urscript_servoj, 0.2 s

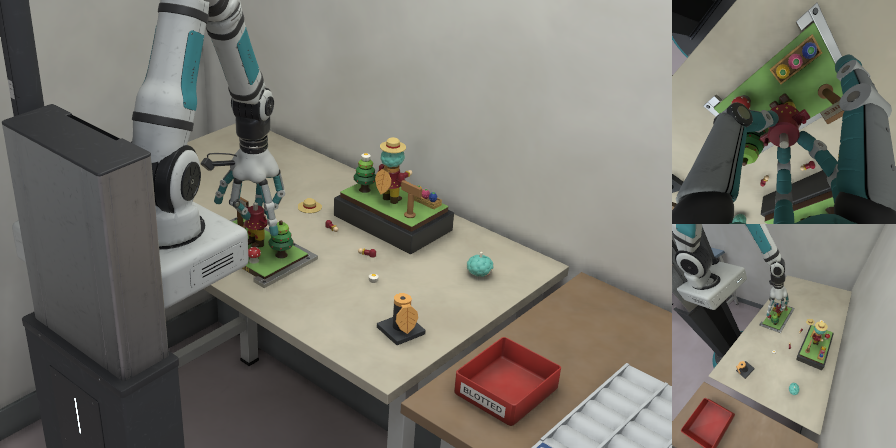R joints -22 21 132 1 27 24, 417 148 102, 0 0 -100, 100 -4 0, 33, tips 0 -25 146, 90 -29 145, 14 20 146, -14 20 146, -93 -30 144. Torso joints 710. Base. Camera -848 -1222 1176, 64 57 -51, 67 -74 2
servoj([-0.3872, 0.3597, 2.2970, 0.0101, 0.4798, 0.4194])
rq_move(202)
set_thumb([0.000, -0.025, 0.146])
set_index([0.090, -0.029, 0.145])
set_middle([0.014, 0.020, 0.146])
set_ring([-0.014, 0.020, 0.146])
set_little([-0.093, -0.030, 0.144])
set_torso([0.710])
set_base([0.000, 0.000, 0.0000])

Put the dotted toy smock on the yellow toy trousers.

servoj([-0.3877, 0.3726, 2.2951, 0.0103, 0.4684, 0.4198])
rq_move(226)
set_thumb([0.000, -0.017, 0.142])
set_middle([0.010, 0.014, 0.143])
set_ring([-0.010, 0.014, 0.143])
